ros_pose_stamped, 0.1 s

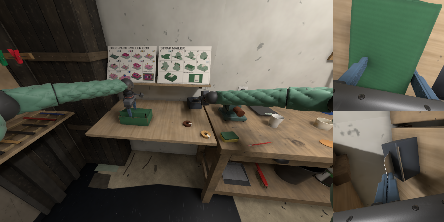R 969 -419 135, 90 -3 -44, -44 2 -90, 0. L 896 136 97, 8 -2 -100, -96 25 -8, 85. Base. Head -8 31. Camera 154 -15 538, 84 -12 -52, -14 -99 0
right_pose: {position: {x: 0.9692, y: -0.4192, z: 0.1350}, orientation: {x: -0.589, y: 0.611, z: -0.380, w: 0.369}}
right_gripper: {position: 0.0001}
left_pose: {position: {x: 0.8965, y: 0.1364, z: 0.0974}, orientation: {x: -0.611, y: 0.791, z: -0.032, w: 0.023}}
left_gripper: {position: 0.0852}
base: {forward: 0.0000, left: 0.0000, turn_left: 0.000}
head: {pan: -0.141, tilt: 0.540}

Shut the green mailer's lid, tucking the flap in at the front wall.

right_pose: {position: {x: 0.9689, y: -0.4191, z: 0.1354}, orientation: {x: -0.588, y: 0.611, z: -0.381, w: 0.369}}
right_gripper: {position: 0.0015}
left_pose: {position: {x: 0.8911, y: 0.1381, z: 0.0972}, orientation: {x: -0.611, y: 0.792, z: 0.002, w: -0.001}}
left_gripper: {position: 0.0844}
head: {pan: -0.138, tilt: 0.540}
